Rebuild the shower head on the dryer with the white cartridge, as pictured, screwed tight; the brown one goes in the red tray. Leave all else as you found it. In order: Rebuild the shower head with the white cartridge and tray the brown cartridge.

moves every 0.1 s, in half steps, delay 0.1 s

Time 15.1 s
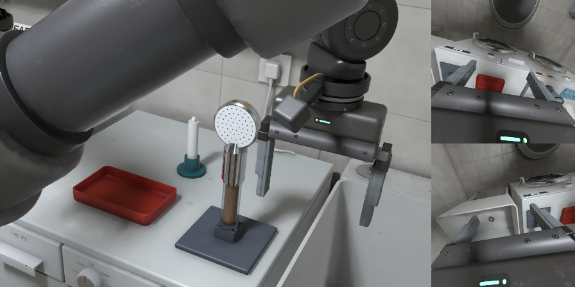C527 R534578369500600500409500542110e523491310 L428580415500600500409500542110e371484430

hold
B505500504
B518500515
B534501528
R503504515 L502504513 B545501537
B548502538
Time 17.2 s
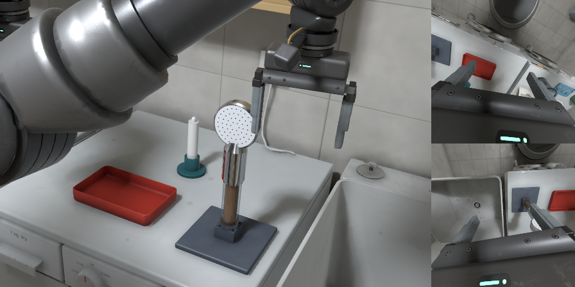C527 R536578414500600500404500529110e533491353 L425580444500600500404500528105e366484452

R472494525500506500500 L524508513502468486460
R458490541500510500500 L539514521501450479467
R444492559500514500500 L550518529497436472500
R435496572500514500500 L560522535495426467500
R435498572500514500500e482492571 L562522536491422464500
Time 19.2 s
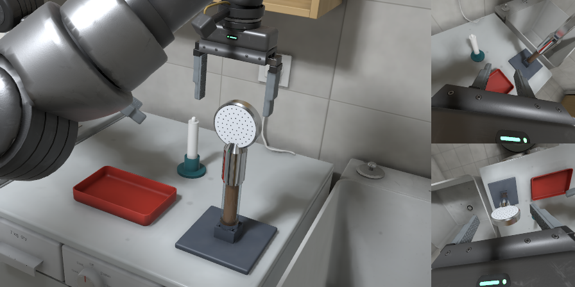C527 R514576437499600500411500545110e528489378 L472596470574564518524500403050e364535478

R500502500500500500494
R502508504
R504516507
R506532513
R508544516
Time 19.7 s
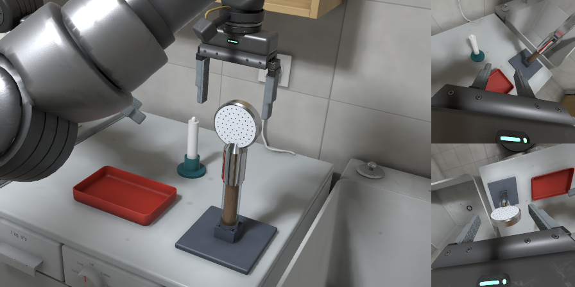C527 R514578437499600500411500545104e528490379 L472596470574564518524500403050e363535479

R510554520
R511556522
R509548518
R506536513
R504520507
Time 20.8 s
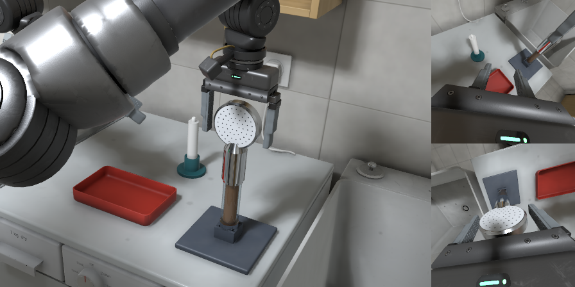C527 R517593443499600500411500545104e530498388 L472596470574564518524500403050e363535479

hold
hold
hold
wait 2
R499500498500488500500
R499498498500474500500
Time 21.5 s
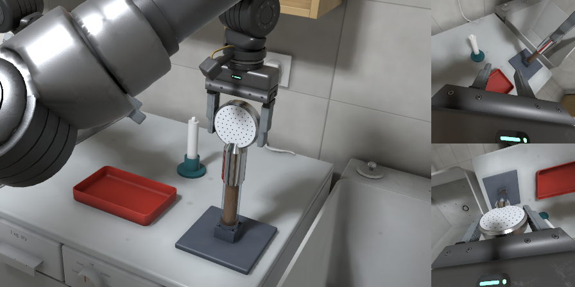C527 R517594443499600500411500545083e530498388 L472597470574564518524500403050e363535479

R500498500500462500500
R500498500500452500500
R500498500500448500500
R500498500499454498500
R498498501501472497500
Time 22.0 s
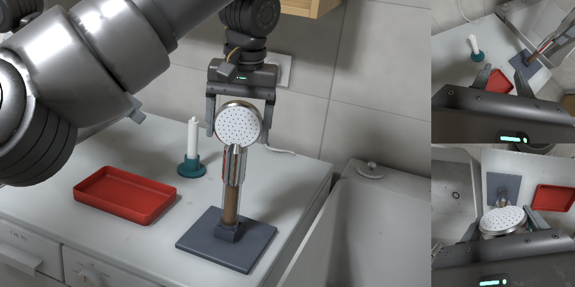C527 R517593443499600500401499511083e529497388 L472597470574564518524500403050e363535479

hold
R500498500
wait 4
R500496500
R500496500500498500500
hold
hold
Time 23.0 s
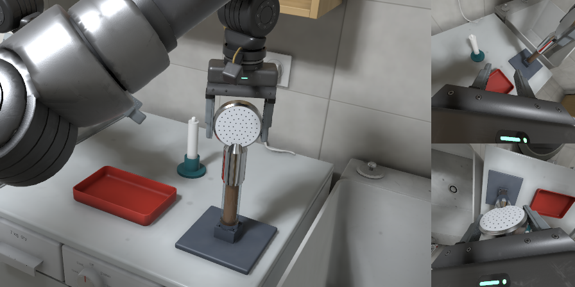C527 R517593443500600500400500503083e529496388 L472597470574564518524500403050e363535479

hold
R500496500502476499500
R500496500502450499500e502502499
R498496501502420499500e508510498
R498496501502398499500
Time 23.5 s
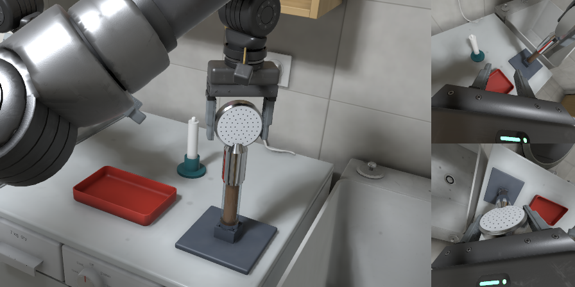C527 R517593443499600500401499486083e529496388 L472596470574564518524500403050e363535479

R500496500502386499500
R500496500502384499500e501500497
R498496501502384499500e507508496
R498498501500382500500
R500498500501384502500
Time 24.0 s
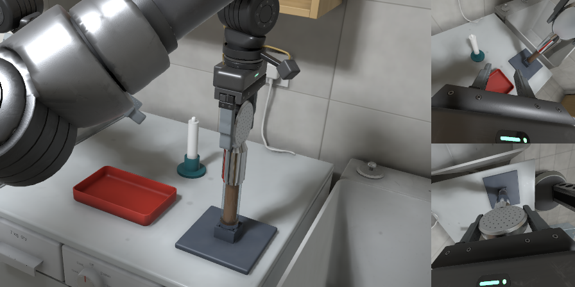C527 R517593443500600499466499406083e529497388 L472597470574564518524500403050e363535479

R499498498503382501500e506506495
R497498499502384499500
R498498501500384500500e500500500
R500498500501384502500e503502496
R498498501501384502500e506506495
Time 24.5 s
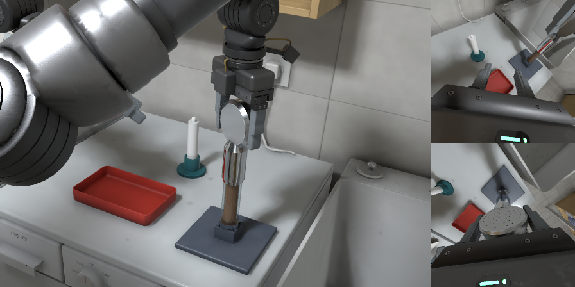C527 R517593444500600500564500423083e529496388 L472597470574564518524500403050e363535479

R497498499501384502500
R497498499500384500500e496494500
R497498499500384500500e505504497
R499498498498384501500
R500498500499384503500e499498498
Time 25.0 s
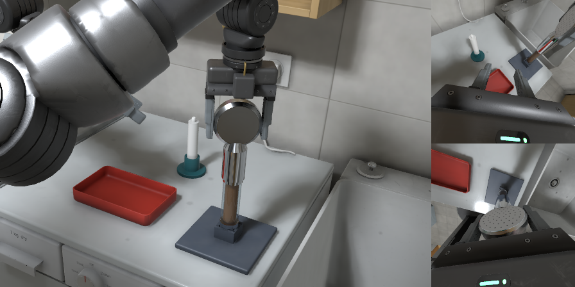C527 R517593444501600500599499516083e529497388 L472596470574564518524500403050e363535479

R499498498498384501500e497496499
R499496498500384500500e504506498
R499496498500386500500
R500498500498408501500
R499498498500432500515e496496504
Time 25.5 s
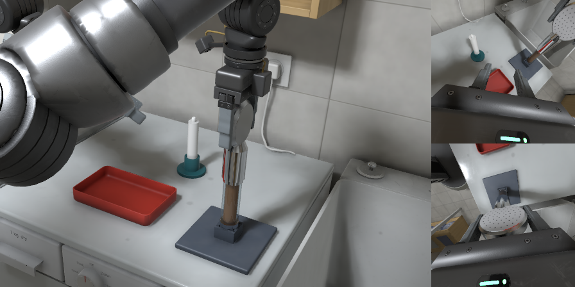C527 R517593443500600501546500589083e529497387 L472597470574564518524500403050e363536479

R497498499499462498500
hold
hold
R502500499498504501500
R502500499500530500500
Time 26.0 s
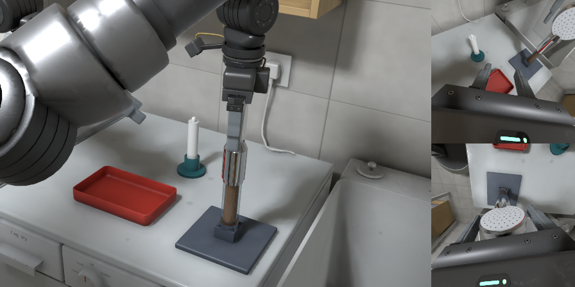C527 R517593443500600500516500599098e528496388 L472596470574564518524500403050e363535479

R500500500500560500500
R497500499500588500500
R498498501500606500500
R500498500500614500500e513516496
R500500500500616500500
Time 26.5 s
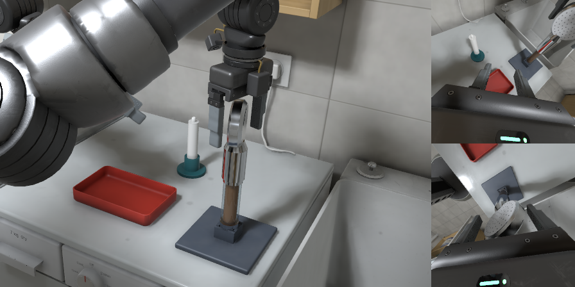C527 R517593444500600500575500567098e529497388 L472596470574564518524500403050e363535479

R500500500500618500500
R500500500500616500500
R500500500500616500500e510516497
R499500498500618500500
R500500500500616500500
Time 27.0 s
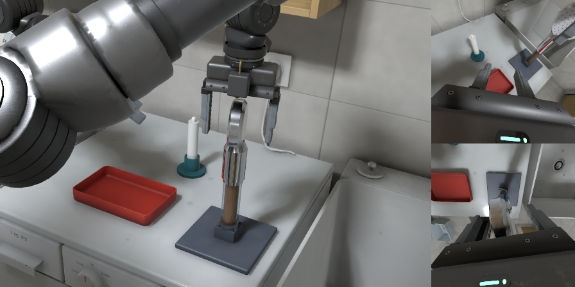C527 R517593443500600500598500479098e532501387 L472597470574564518524500403050e363535479

R500498500499616498500
R500500500499616498500e509514500
R498500501500618500500
R500500500500618500500e504504498
R500498500500616500500
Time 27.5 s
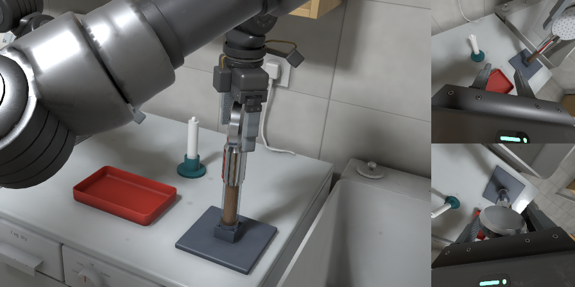C527 R517593444500600500520500402098e534504387 L472596470574564518524500403050e363535479

R497498499500616500500
R497500499500616500500
R500500500500618500500
R500500500500616500460e494490501
R500500500500616500460
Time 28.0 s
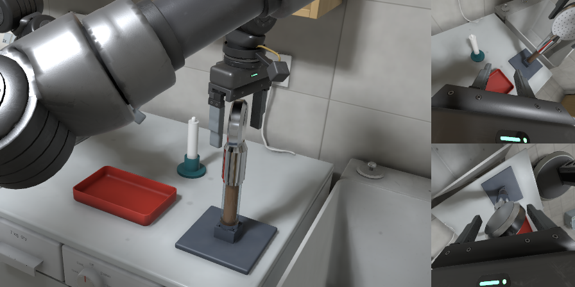C527 R517593444500600500426500433098e534505387 L472597470574564518524500403050e363535479

R500498500500614500460
R497500499500602500460
R500500500500580500460
R500500500500546500460
R500500500500518500468
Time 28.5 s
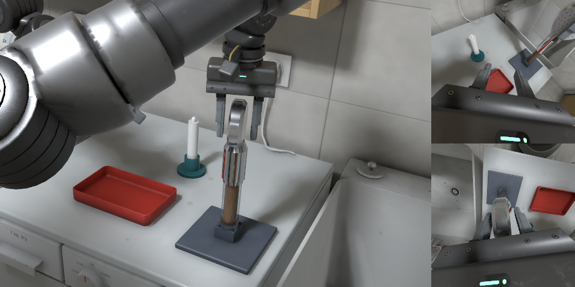C527 R517593443500600500401500513039e534504387 L472596470574564518524500403050e363535479

hold
hold
hold
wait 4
R500500500500470500500
R500500500500438500500
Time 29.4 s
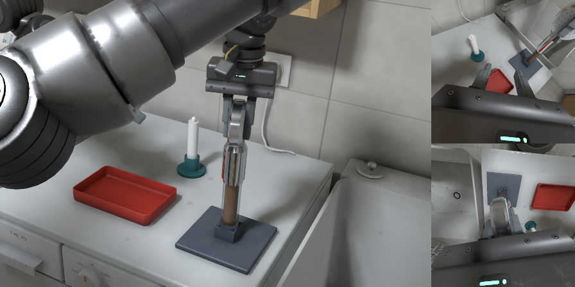C527 R517593443500600500401500516024e534504387 L472596470574564518524500403050e363535479

R500500500500410500500e498496501
R500500500500394500500
R500500500500384500500
R500500500500384500500
R497500499500384500500e496492500
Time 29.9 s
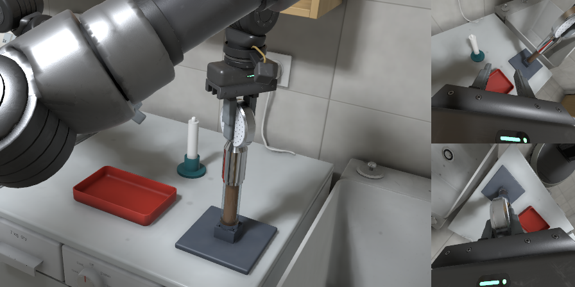C527 R517593443500600500419500441024e533502387 L472596470574564518524500403050e363535479

R498500501500382500500
R500500500500382500500
R500500500500382500500
R499500498500382500500
R500500500500382500500e493492499
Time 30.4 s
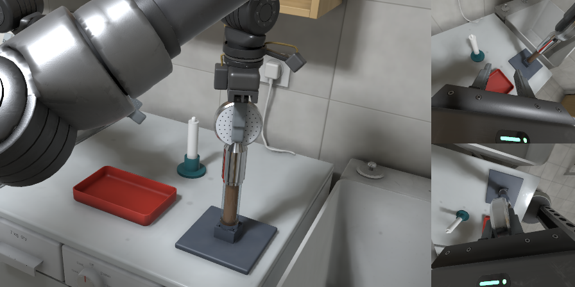C527 R517593443500600500510500401024e531499387 L472596470574564518524500403050e363535479

R500500500500382500500
R500500500500382500500
R500500500500384500500
R500500500500384500500e504504500
R498500501500382500500
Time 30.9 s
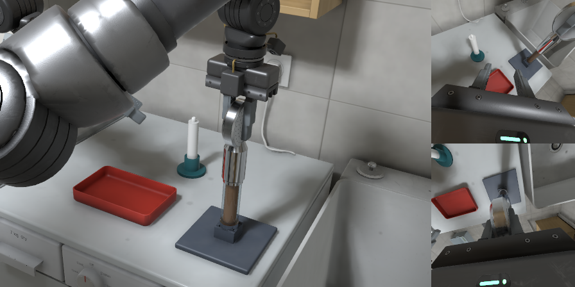C527 R517593443500600500591500459024e528496388 L472596470574564518524500403050e363535479

R500500500500382500500e500500500
R499500498500384500500e502504499
R499500498500382500500e506508499
R500500500500382500500
R500500500500386500500
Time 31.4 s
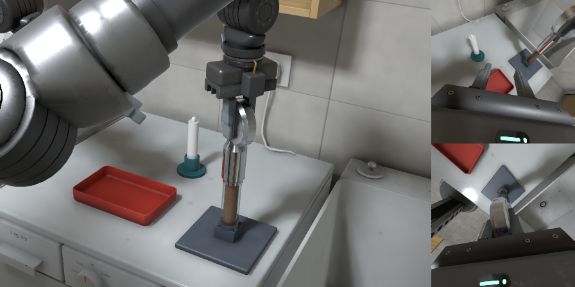C527 R517592443500600500587500549024e529497387 L472597470574564518524500403050e363535479

R500500500500400500500e500502500
R500500500500422500540e509514500
R500500500500452500540
R500500500500482500540
R499500498500496500540
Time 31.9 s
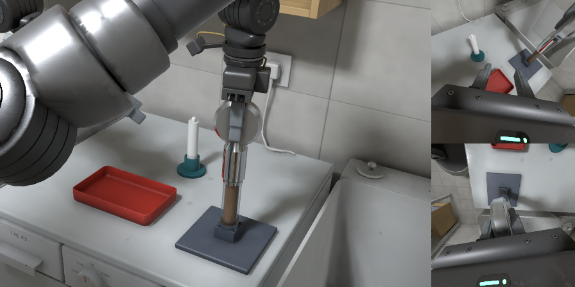C527 R517592444500600500519500598028e529497387 L472596470574564518524500403050e363535479

R497500499500500500540
R498500501500502500535
hold
hold
hold
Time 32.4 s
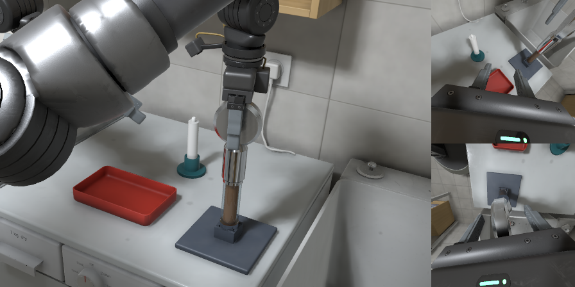C527 R517593444500600500516500599094e529497388 L472596470574564518524500403050e363535479

hold
R499498498500504500500
R500500500500528500500
R500500500500558500500
R500500500500588500500e510514497
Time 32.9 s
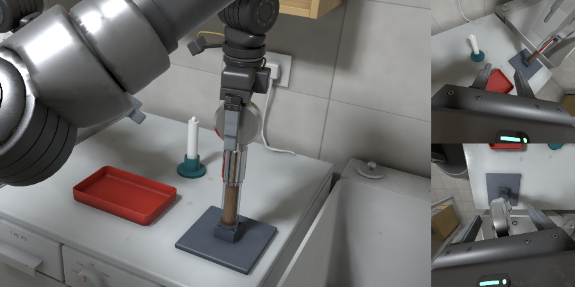C527 R517592443500600500524500597098e529497387 L472596470574564518524500403050e363535479

R500498500500608500500
R500500500500614500500
R500500500500616500500
R499500498500616500500e511516499
R500500500500618500500
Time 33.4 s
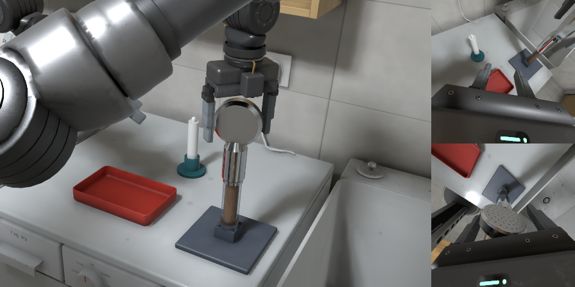C527 R517593443500600500595500531098e531500387 L472596470574564518524500403050e363535479

R500500500500618500500
R500500500500616500500
R498498501500616500500e509514500
R498500501500616500500
R500500500500616500500
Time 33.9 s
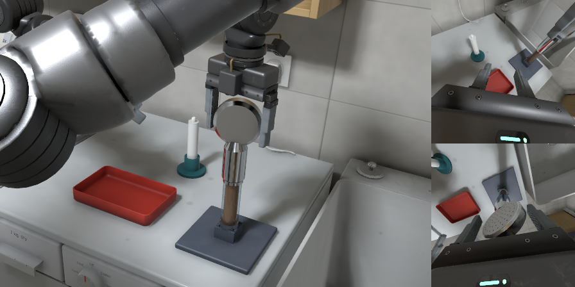C527 R517592444500600500574500433098e534503387 L472596470574564518524500403050e363535479

R499500498500618500500e496494500
R499500498500616500500
R499498498500616500500
R498500501500616500500
R500500500498616501500e495494503
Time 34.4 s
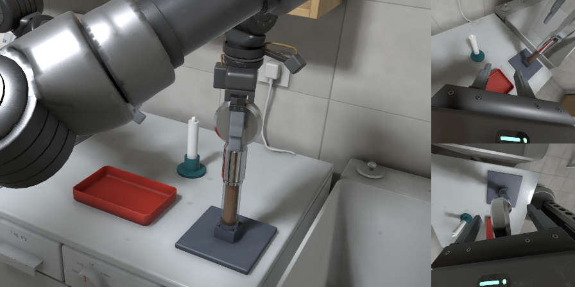C527 R517592443500600501479500402098e534504387 L472596470574564518524500403050e363535479

R500500500498616501500
R500498500500618500500
R498500501500618500500
R500500500500616500500e498496501
R500500500500600500500
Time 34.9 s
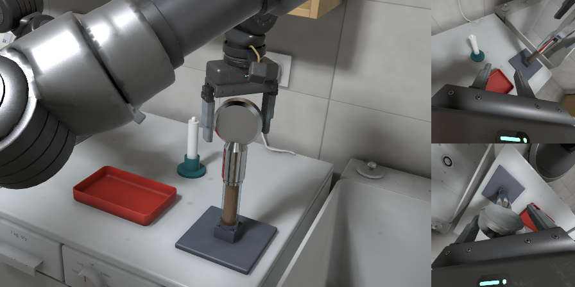C527 R517593444500600500405500469098e534504387 L472596470574564518524500403050e363535479

R499498498500578500500
R499500498500546500500
R500500500500518500500
hold
R500500500500500500474
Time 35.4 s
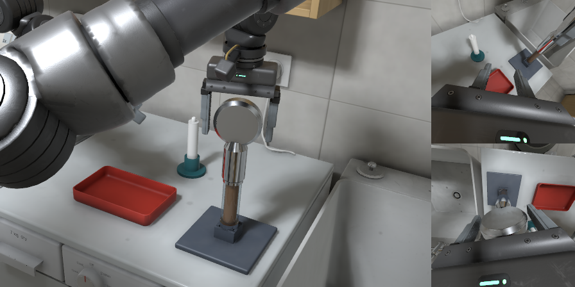C527 R517593443500600500401500516098e534504387 L472596470574564518524500403050e363535479

hold
hold
hold
hold
hold
R498498501500470500500
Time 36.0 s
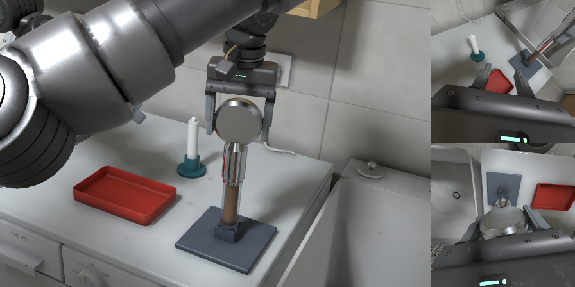C527 R517593443500600500401500516084e534504387 L472596470574564518524500403050e363535479

R498498501500438500500
R497498499500410500500
R499498498500392500500
R499498498500384500500e496492500
R500498500500384500500
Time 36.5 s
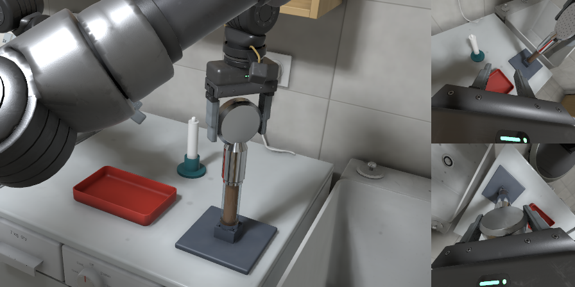C527 R517593443500600500413500450084e532501387 L472597470574564518524500403050e363535479

R500498500500382500500
R500498500500384500500
R498498501500384500500
R498498501500384500500e492490502
R499498498500382500500
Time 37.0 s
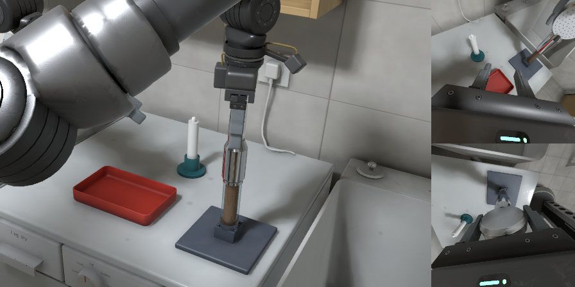C527 R517592444500600500499500400084e530498387 L472597470574564518524500403050e363535479

R499498498500382500500
R500498500500382500500e494492501
R500498500500384500500e504506500
R500498500500384500500
R500498500500384500500
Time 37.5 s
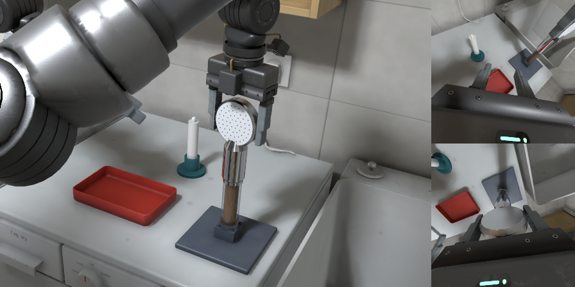C527 R517592443500600500586500449084e529497388 L472596470574564518524500403050e363535479

R499498498502382499500e501500497
R497498499502382499500e507510496
R500498500500384500500
R500498500500384500500e498498501
R500498500500382500500e505506497
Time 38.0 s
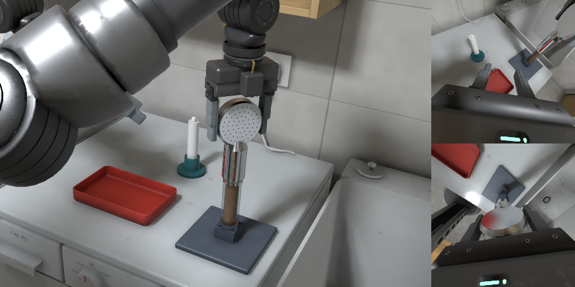C527 R517592443500600500587500549084e529496388 L472597470574564518524500403050e363535479

R498498501500384500500
R500498500500398500500
R499498498500420500515
R497500499500454500500
R498500501500482500500
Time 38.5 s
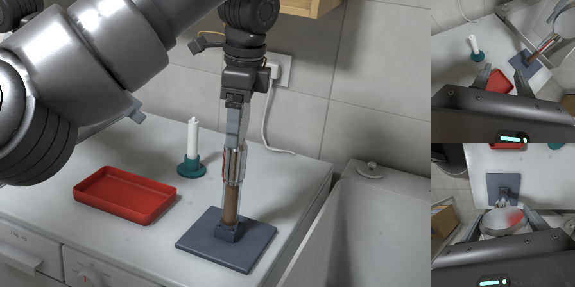C527 R517592443500600500519500598092e528495387 L472596470574564518524500403050e363535479

hold
R500498500500506500500
R500498500500530500500e508508498
R500500500500560500500
R501502497500588500500
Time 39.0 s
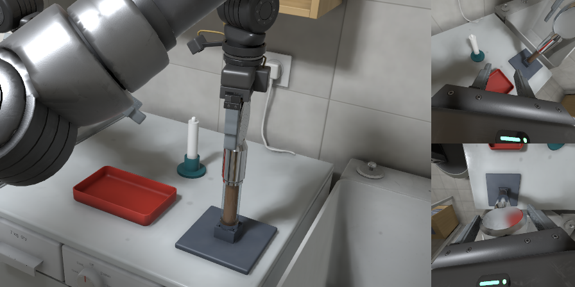C527 R517592444500600500529500596099e528496388 L472596470574564518524500403050e363535479

R500500500500606500500
R500498500500616500500
R500498500500616500500e513518498
R499500498500616500500
R499502498500618500500
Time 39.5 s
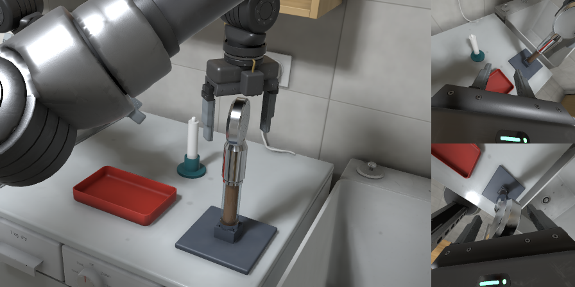C527 R517592444500600500595500530099e531499387 L472596470574564518524500403050e363535479

R500500500500616500500
R498500501500616500500
R498498501500616500500e509514500
R500500500500616500500
R502500499500616500500
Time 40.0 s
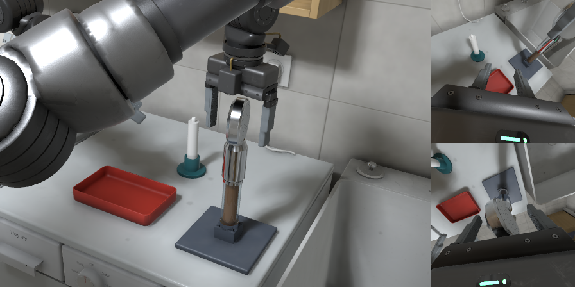C527 R517592443500600500581500441099e533502387 L472596470574564518524500403050e363535479

R500500500500616500500e506512499
R498500501500616500500e501504502
R497500499500618500500
R499498498500616500500
R499500498498618501500
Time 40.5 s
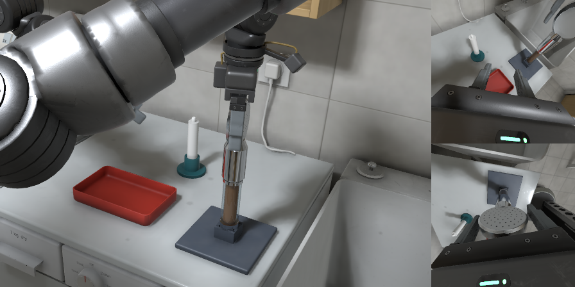C527 R517592444500600501479500402099e534504387 L472596470574564518524500403050e363535479

R500500500498616501500e496496502
R501500502500618500460
R498498501500616500460
R499500498500614500460
R499500498500600500460
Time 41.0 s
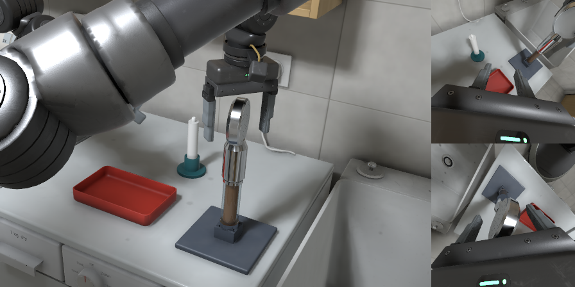C527 R517592443500600500405500468089e534504387 L472597470574564518524500403050e363535479

R500500500500580500460
R500498500500546500460
R500498500500518500460
R500500500500502500473
R500500500
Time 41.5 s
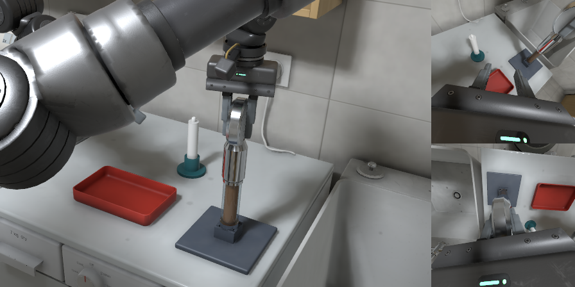C527 R517592443500600500401500516025e534505387 L472597470574564518524500403050e363535479

hold
hold
R500500500500470500500
R499500498500438500500
R498500501500410500500
R498500501500394500500
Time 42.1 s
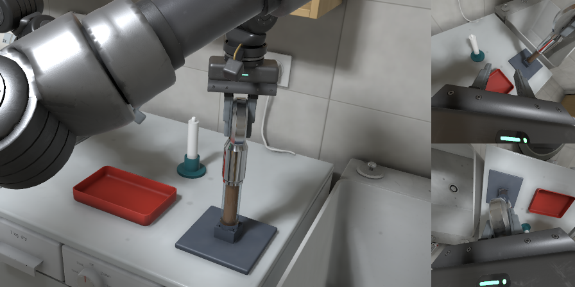C527 R517592443500600500400500495024e534504387 L472596470574564518524500403050e363535479

R500500500500384500500e496492500
R500498500500382500500
R500498500500382500500
R500498500500384500500
R497498499500382500500e494490501
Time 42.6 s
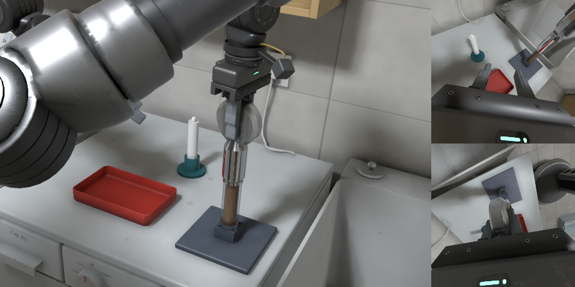C527 R517592443500600500449500414024e532501387 L472597470574564518524500403050e363535479

R497498499500382500500
R500498500500384500500
R500498500500382500500
R499498498500382500500
R497498499500384500500e493490499
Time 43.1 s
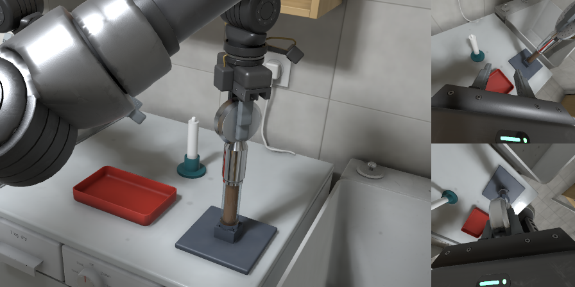C527 R517592443500600500540500409024e530497387 L472597470574564518524500403050e363535479

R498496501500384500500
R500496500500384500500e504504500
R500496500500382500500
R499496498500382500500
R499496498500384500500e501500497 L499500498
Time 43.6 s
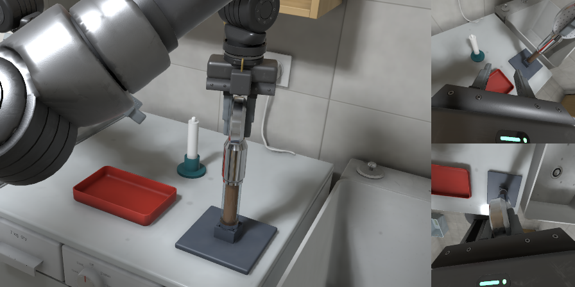C527 R517592444500600500600500500024e529496387 L472596470574564518524500403050e363535479

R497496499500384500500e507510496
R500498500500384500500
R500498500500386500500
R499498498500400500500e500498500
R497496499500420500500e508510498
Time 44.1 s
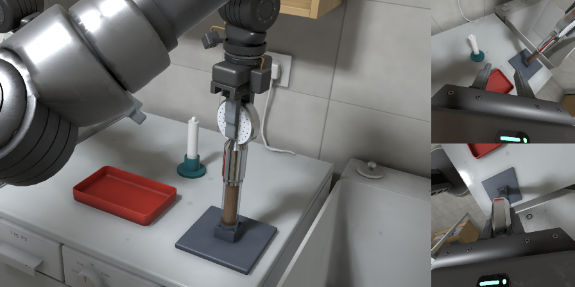C527 R517591443500600500551500586028e528495387 L473597470574564518524500403050e363535479

R500490500500452500500
R502482499
R500464500
R497450499
R497442499
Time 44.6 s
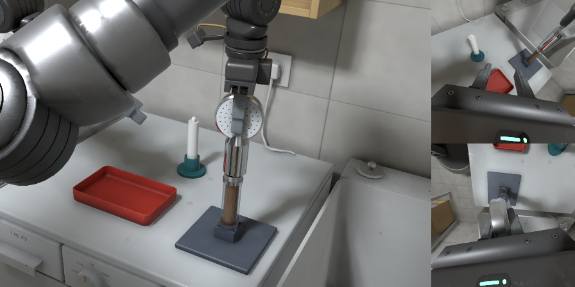C527 R517588443500600500516500599024e528495386 L473597470574564518524500403050e363535479

R497444499
R500456500
R500472500
hold
R500496500
